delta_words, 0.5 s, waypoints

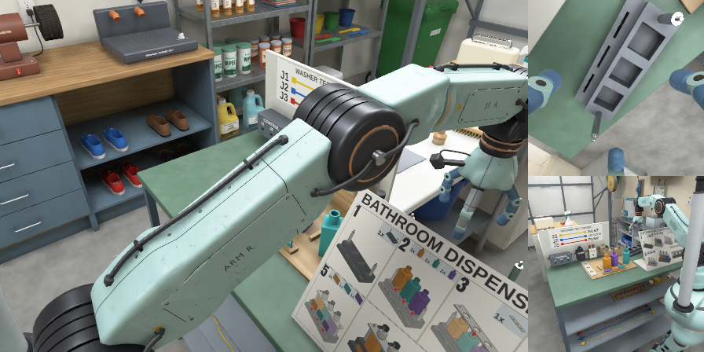R 399 491 551, -1 100 -1, 63 1 78, 107, tips 0 -61 146, 53 31 147, -53 31 147. Base. Camera 679, 0 59 81, 100 -1 0

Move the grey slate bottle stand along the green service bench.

R right 20 down 120 away 26 tipaway 0 open 1t500499500i500500500m500500500
